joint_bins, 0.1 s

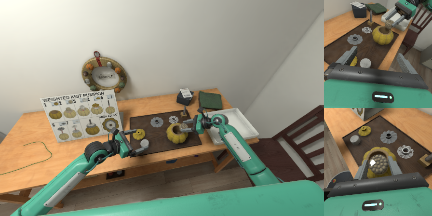R joints 7 32 -13 106 -107 66 -50, 546 -191 136, 33 73 -59, 91 -41 0, 53. L joints 5 40 -35 126 -129 40 -17, 460 72 184, 45 -77 -45, -86 -51 0, 110. Torso joints 772. Base. Camera 133 -9 762, 68 -7 -73, -11 -99 0

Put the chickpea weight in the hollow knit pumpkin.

130 123 126 127 123 129 130 104 128 128 128 128 128 128 128 255 128 128 128 128
